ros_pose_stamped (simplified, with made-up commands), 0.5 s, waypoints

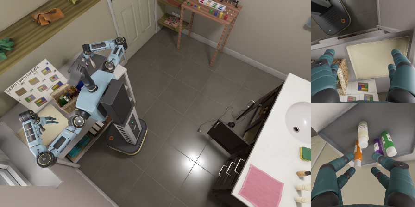R 454 -440 927, 41 -25 -88, 52 86 0, 34, tips 18 -25 131, 19 25 131, -19 25 131, -19 -25 131. L 346 314 1022, 4 -3 -100, 50 87 0, 112, tips 19 66 131, 19 -66 131, -19 -66 131, -19 66 131. Base. Camera -588 424 2210, 17 -41 -90, -94 -33 -3
right_pose: {position: {x: 0.4535, y: -0.4398, z: 0.9268}, orientation: {x: 0.260, y: 0.933, z: -0.068, w: 0.239}}
right_gripper: {position: 0.0342}
right_thumb: {thumb_x: 0.0185, thumb_y: -0.0250, thumb_z: 0.1313}
right_index: {index_x: 0.0186, index_y: 0.0254, index_z: 0.1308}
right_middle: {middle_x: -0.0186, middle_y: 0.0254, middle_z: 0.1312}
right_ring: {ring_x: -0.0186, ring_y: -0.0255, ring_z: 0.1313}
left_pose: {position: {x: 0.3459, y: 0.3142, z: 1.0223}, orientation: {x: 0.257, y: 0.966, z: -0.008, w: 0.024}}
left_gripper: {position: 0.1117}
left_thumb: {thumb_x: 0.0187, thumb_y: 0.0661, thumb_z: 0.1311}
left_index: {index_x: 0.0186, index_y: -0.0662, index_z: 0.1312}
left_middle: {middle_x: -0.0186, middle_y: -0.0658, middle_z: 0.1311}
left_ring: {ring_x: -0.0186, ring_y: 0.0663, ring_z: 0.1312}
base: {forward: 0.0000, left: 0.0000, turn_left: 0.000}

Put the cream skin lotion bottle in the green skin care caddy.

right_pose: {position: {x: 0.4535, y: -0.4398, z: 0.8868}, orientation: {x: 0.258, y: 0.934, z: -0.068, w: 0.237}}
right_gripper: {position: 0.0156}
right_thumb: {thumb_x: 0.0185, thumb_y: -0.0130, thumb_z: 0.1313}
right_index: {index_x: 0.0186, index_y: 0.0144, index_z: 0.1308}
right_middle: {middle_x: -0.0186, middle_y: 0.0134, middle_z: 0.1312}
right_ring: {ring_x: -0.0186, ring_y: -0.0135, ring_z: 0.1313}
left_pose: {position: {x: 0.3463, y: 0.3147, z: 1.0221}, orientation: {x: 0.263, y: 0.964, z: -0.010, w: 0.026}}
left_index: {index_x: 0.0186, index_y: -0.0658, index_z: 0.1312}
left_middle: {middle_x: -0.0186, middle_y: -0.0658, middle_z: 0.1312}
left_ring: {ring_x: -0.0186, ring_y: 0.0662, ring_z: 0.1313}
base: {forward: -0.0005, left: -0.0007, turn_left: 0.000}
